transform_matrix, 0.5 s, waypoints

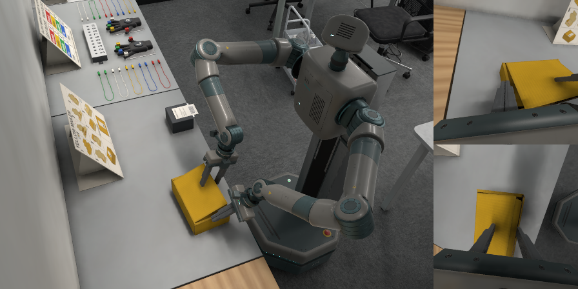R 598 44 116, 31 0 -95, -95 -1 -31, 60. L 643 194 92, 58 -28 -77, -8 -95 29, 1. Base. Camera 1030 894 1427, -31 -58 -75, -90 43 4
right matrix: 0.012 -0.950 0.312 0.598 -1.000 -0.012 0.001 0.044 0.003 -0.312 -0.950 0.116; gripper: 0.060
left matrix: 0.810 -0.076 0.581 0.643 0.109 -0.955 -0.277 0.194 0.576 0.287 -0.766 0.092; gripper: 0.001
base: 0.000 0.000 0.000

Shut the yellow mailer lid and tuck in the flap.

right matrix: 0.012 -0.999 0.047 0.589 -1.000 -0.012 0.003 0.044 -0.002 -0.047 -0.999 0.086
left matrix: 0.818 -0.071 0.571 0.643 0.103 -0.958 -0.267 0.195 0.566 0.277 -0.777 0.082; gripper: 0.005
